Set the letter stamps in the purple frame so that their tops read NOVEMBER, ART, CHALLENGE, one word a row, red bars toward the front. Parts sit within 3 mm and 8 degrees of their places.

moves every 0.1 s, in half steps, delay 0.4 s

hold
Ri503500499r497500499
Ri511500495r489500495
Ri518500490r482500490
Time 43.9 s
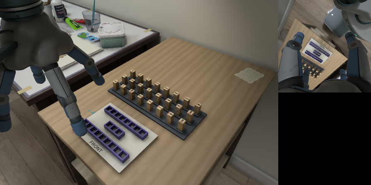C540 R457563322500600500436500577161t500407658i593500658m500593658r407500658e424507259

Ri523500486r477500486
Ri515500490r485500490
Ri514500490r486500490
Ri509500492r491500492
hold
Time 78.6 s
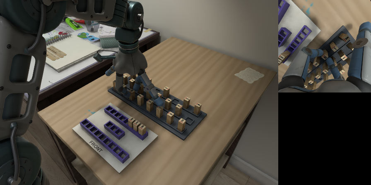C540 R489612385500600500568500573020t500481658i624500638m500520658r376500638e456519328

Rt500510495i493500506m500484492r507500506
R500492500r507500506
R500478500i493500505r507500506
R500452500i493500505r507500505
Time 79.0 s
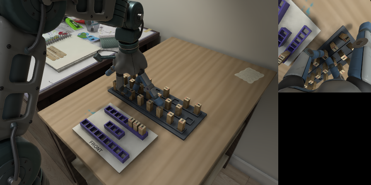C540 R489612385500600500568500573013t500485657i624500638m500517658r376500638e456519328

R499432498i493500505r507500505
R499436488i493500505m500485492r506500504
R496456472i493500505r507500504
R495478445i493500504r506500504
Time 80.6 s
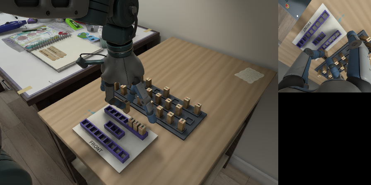C540 R486598356500600501568499573011t500486657i597500656m500516657r400500655e447509299

R500504500
hold
hold
R500502500
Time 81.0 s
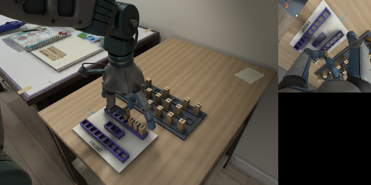C540 R486604355500600500568500573011t500486657i597500656m500516657r402500655e448509301

R500506500
R500510500
R500510500
R500512500
R500512500
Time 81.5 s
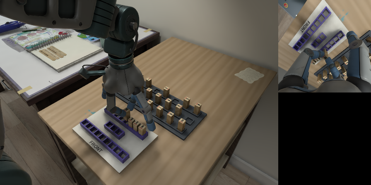C540 R486605355500600500568500573011t500486657i597500656m500516657r402500655e448510301

R500512500
R500510500
R500512500
R500512500
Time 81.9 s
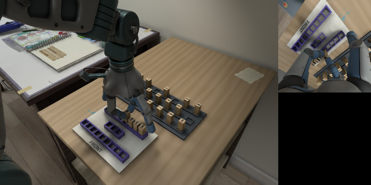C540 R486608355500600500568500573011t500486657i597500656m500516657r402500655e449510302

R500512500
R500510500
hold
hold
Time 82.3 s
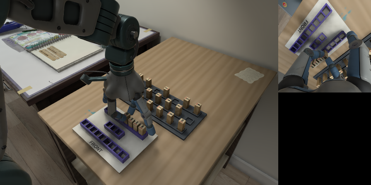C540 R486610355500600500568500573011t500486657i597500656m500516657r402500655e450510303

Rt500508496m500486493r500500501
Rt500503498m500494497
Rt500499500m500501500r501500500
Rt500498500m500503500r500500499
Rt500497500m500504500r500500499
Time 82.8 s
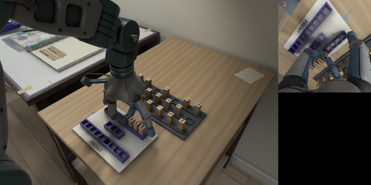C540 R486612355500600500568500573011t500486657i597500656m500516657r402500655e450511304

hold
Rt500497500i505500498m500501500r495500498
R500492500i514500493r485500492
R500480500i515500492r484500491
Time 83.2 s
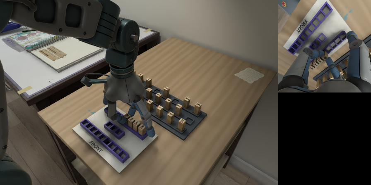C540 R486612355500600500568500573015t500484657i597500656m500518657r403500655e450511304

R503468512t500499500i515500491r482500489
R507464531i513500490r486500490
R514472565i511500491m500501500r490500492
R523488597
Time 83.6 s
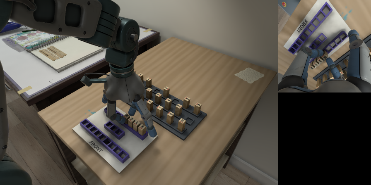C540 R486611355500600500568500573020t500481657i605500652m500520657r394500651e450510304

R529500617i505500495
R530502620
R530500618r499500499
R530502618
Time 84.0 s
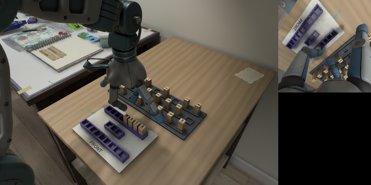C540 R488604364500600500568500573021t500480657i620500642m500520657r378500640e450511307

R526502607
R521502590
R516504562
R508510537
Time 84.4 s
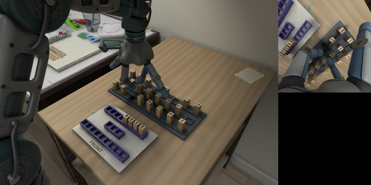C540 R495604390499600500568501573022t500480657i624500638m500520657r377500639e457519328

R505508517
R502504506
hold
hold
